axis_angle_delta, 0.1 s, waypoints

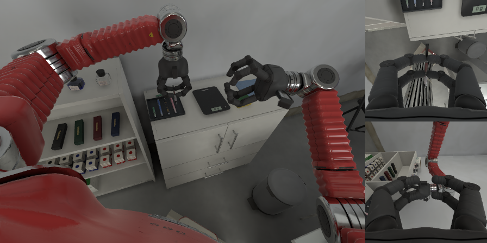R 441 96 1225, -49 87 0, 0 0 100, 21, tips 18 -19 130, 18 18 130, -18 18 130, -18 -18 130. L 470 276 1096, 0 1 -100, 60 -80 -1, 0, tips 18 9 130, 18 -8 130, -18 -9 130, -18 9 130. Camera 83 36 1489, 56 30 -77, 47 -88 0

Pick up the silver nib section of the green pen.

right position: -0.2 0.8 0.0; gripper: 2.0; thumb: 0.0 -0.1 0.0; index: 0.0 0.0 0.0; middle: 0.0 0.0 0.0; ring: 0.0 0.0 0.0
left position: -1.7 0.5 1.7; rotation: 0.02 0.03 1.00 11.5; gripper: 0.0; thumb: 0.0 -0.3 -0.2; index: 0.0 0.4 -0.3; middle: 0.0 0.5 -0.3; ring: 0.0 -0.5 -0.3
